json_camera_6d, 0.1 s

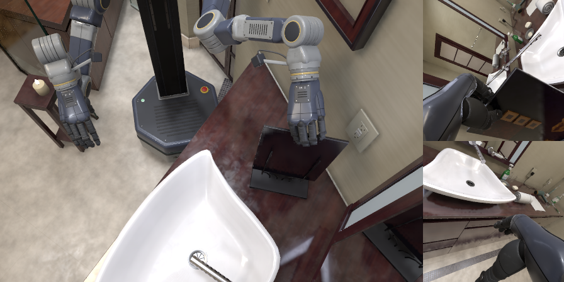R -346 -44 970, 9 48 87, 27 83 -49, 96, tips 15 -12 123, 21 106 124, 4 106 125, -13 107 122, -28 104 102. L 214 -7 778, 31 69 66, 27 -73 63, 2, tips 15 -35 125, 24 -51 126, 5 -53 125, -11 -55 120, -27 -57 109. Camera 1873, 0 -44 -90
{"right": {"position": [-0.346, -0.044, 0.970], "rotation": [0.958, -0.281, 0.053, 0.270, 0.829, -0.489], "gripper": 0.096, "thumb": [0.015, -0.012, 0.123], "index": [0.021, 0.106, 0.124], "middle": [0.004, 0.106, 0.125], "ring": [-0.013, 0.107, 0.122], "little": [-0.028, 0.104, 0.102]}, "left": {"position": [0.214, -0.007, 0.778], "rotation": [-0.914, 0.018, 0.405, 0.267, -0.725, 0.634], "gripper": 0.002, "thumb": [0.015, -0.035, 0.125], "index": [0.024, -0.051, 0.126], "middle": [0.005, -0.053, 0.125], "ring": [-0.011, -0.055, 0.120], "little": [-0.027, -0.057, 0.109]}}

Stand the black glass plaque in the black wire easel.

{"right": {"position": [-0.346, -0.045, 0.970], "rotation": [0.958, -0.281, 0.053, 0.270, 0.828, -0.491], "gripper": 0.096, "thumb": [0.015, -0.012, 0.123], "index": [0.021, 0.106, 0.124], "middle": [0.004, 0.106, 0.125], "ring": [-0.013, 0.107, 0.122], "little": [-0.028, 0.104, 0.102]}, "left": {"position": [0.213, -0.006, 0.780], "rotation": [-0.914, 0.019, 0.406, 0.269, -0.721, 0.639], "gripper": 0.000, "thumb": [0.018, -0.066, 0.111], "index": [0.019, -0.035, 0.119], "middle": [0.004, -0.048, 0.122], "ring": [-0.011, -0.050, 0.117], "little": [-0.026, -0.057, 0.109]}}
